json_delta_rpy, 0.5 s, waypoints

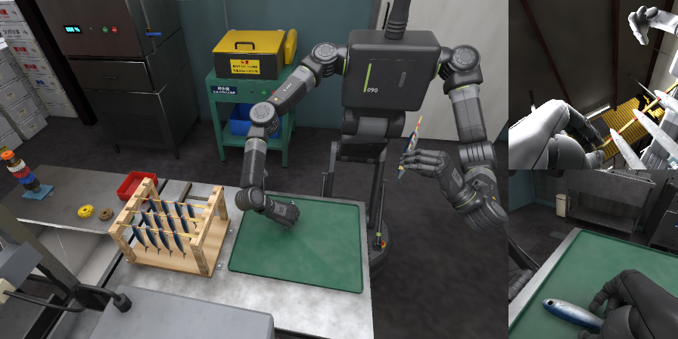R 452 -291 19, -42 2 -91, 5 100 0, 16, tips 15 25 124, 15 69 126, 7 44 74, -10 40 66, -22 39 60. L 451 26 332, -40 -90 -17, 14 12 -98, 0, tips 16 -39 124, 22 -53 125, 5 -51 125, -12 -48 121, -27 -49 109. Base. Camera 1118 -204 876, -70 -21 -68, -23 97 -7

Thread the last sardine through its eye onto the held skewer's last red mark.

{"right": {"position": {"x": -0.3, "y": 0.5, "z": -3.6}, "rotation": {"roll": -0.2, "pitch": -0.2, "yaw": -0.8}, "grip": 0.00, "thumb": {"thumb_x": -0.1, "thumb_y": 7.7, "thumb_z": 0.2}, "index": {"index_x": 1.1, "index_y": -11.7, "index_z": -0.1}, "middle": {"middle_x": -0.1, "middle_y": 0.2, "middle_z": -0.4}, "ring": {"ring_x": 0.0, "ring_y": 0.0, "ring_z": 0.1}, "little": {"little_x": 0.2, "little_y": 0.0, "little_z": 0.0}}, "left": {"position": {"x": 0.0, "y": -0.4, "z": -0.3}, "rotation": {"roll": 0.0, "pitch": 0.1, "yaw": 0.0}, "thumb": {"thumb_x": -0.3, "thumb_y": -22.6, "thumb_z": -9.6}, "index": {"index_x": -1.9, "index_y": 11.6, "index_z": -4.8}, "middle": {"middle_x": 0.0, "middle_y": 6.4, "middle_z": -3.5}, "ring": {"ring_x": 0.8, "ring_y": 4.5, "ring_z": -1.7}, "little": {"little_x": -0.1, "little_y": 0.1, "little_z": 0.0}}}
